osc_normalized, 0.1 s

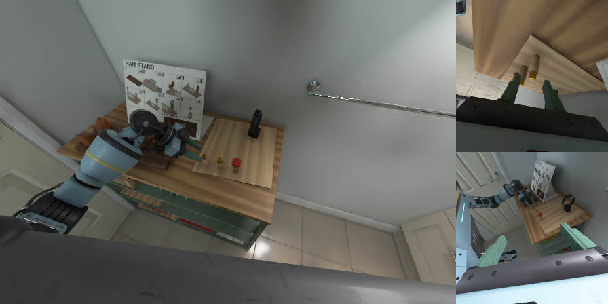R 328 -319 370, 36 82 -45, 90 -43 -6, 110. L 529 158 88, 14 -63 -77, 98 22 0, 45. Base. Camera 180 8 529, 64 7 -77, 11 -99 0

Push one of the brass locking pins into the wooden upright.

[0.000, 0.000, 0.000, 0.000, 0.000, 0.000, -1.00, 0.001, -0.023, -0.025, 0.000, 0.000, 0.000, 0.18, 0.000, 0.000, 0.000]
